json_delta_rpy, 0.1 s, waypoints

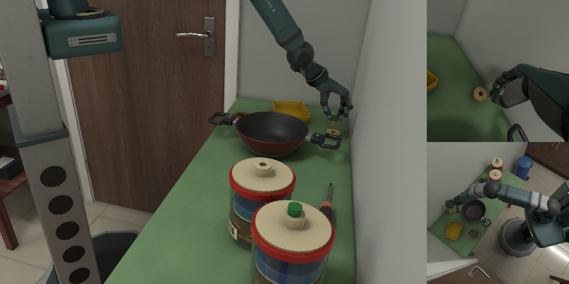R 697 -321 85, 7 -4 -100, 88 -47 8, 15, tips 14 41 123, 25 71 126, 6 71 126. Base. Camera -137 -974 531, 46 75 -48, 85 -52 0

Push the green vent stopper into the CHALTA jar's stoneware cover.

{"arm": {"position": {"x": -87.1, "y": -39.8, "z": 35.1}, "rotation": {"roll": -0.3, "pitch": -0.7, "yaw": -6.6}, "grip": 0.01, "thumb": {"thumb_x": 0.7, "thumb_y": 7.4, "thumb_z": -2.6}, "index": {"index_x": -0.8, "index_y": -2.9, "index_z": 0.0}, "middle": {"middle_x": 0.0, "middle_y": -3.8, "middle_z": -0.9}}, "base": {"forward": -0.2, "left": 0.0, "turn_left": 0.1}}
